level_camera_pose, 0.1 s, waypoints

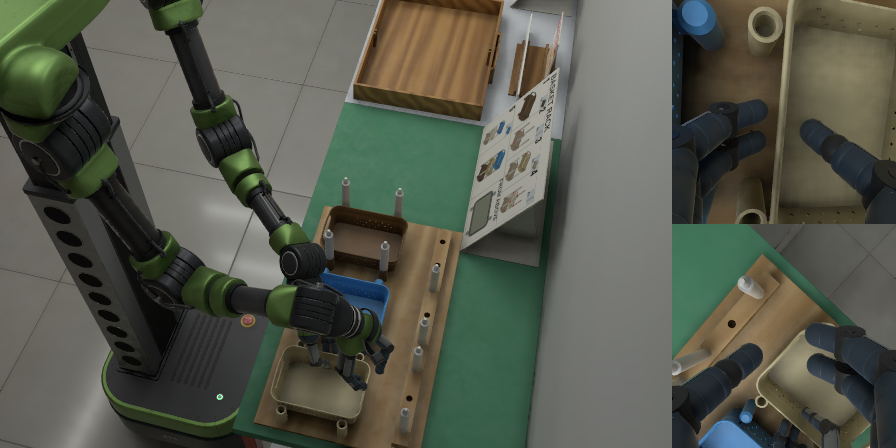R 46 1394 639, 18 95 -27, -84 1 -54, 29, tips 0 -23 145, 12 22 147, -12 23 146. L -39 1558 758, 29 93 -23, -25 -15 -96, 21, tips 0 19 146, 12 -19 147, -12 -19 146. Base. Camera 2483, -1 81 58, 100 1 0
R511848410518595473416501446029t500500500i500500500m500500500 L490889440529593477475485404021t500500500i500500500m500500500 B500500500

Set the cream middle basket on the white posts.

Rt500499500 L490892439529593477476484404017t500497500i500503500m500502500
